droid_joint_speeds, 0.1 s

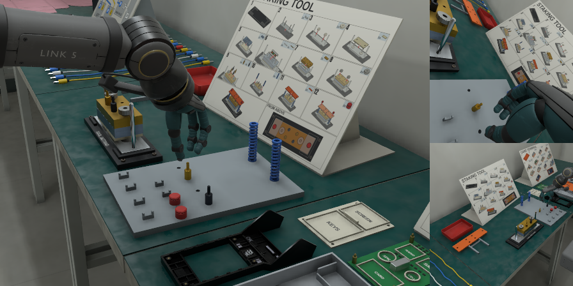R joints 94 82 80 99 -62 47 -37, 468 -206 86, 0 1 -100, 86 51 0, 21, tips 12 22 105, 18 56 105, 3 56 106. Torso joints 580. Base. Camera 176 -869 434, 42 81 -42, 89 -46 1

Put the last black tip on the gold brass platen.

[-0.18, 0.23, -0.01, -0.60, 0.14, 0.21, -0.57, 0.74, 0.000, 0.000, 0.000, 0.000, 0.000, 0.000, 0.000, 0.000, 0.000, 0.000, 0.000, 0.000, 0.00]
